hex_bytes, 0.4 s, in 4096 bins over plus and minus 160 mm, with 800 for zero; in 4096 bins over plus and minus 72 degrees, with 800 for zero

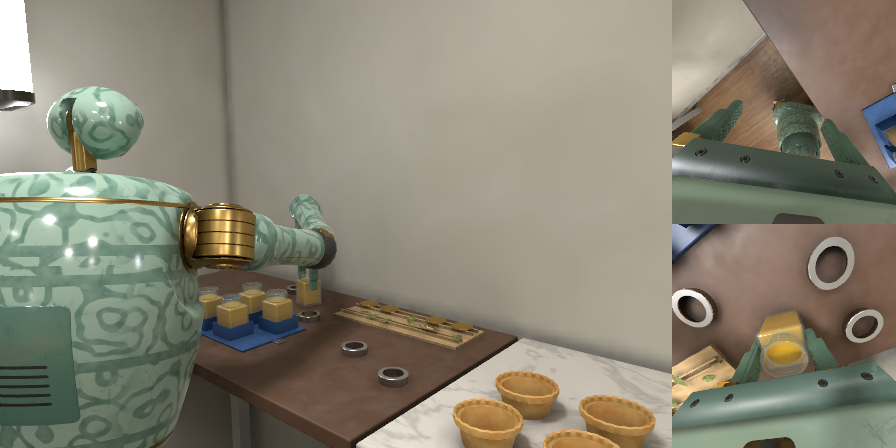R -86 375 1421, 0 100 0, -51 0 86, 56. L -645 281 1298, 1 100 0, 100 -1 -6, 110. Base. Camera 435, 0 14 99, 100 2 0

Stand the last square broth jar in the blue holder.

8FD82A6CF8018037D595C800800800800800800000800800800
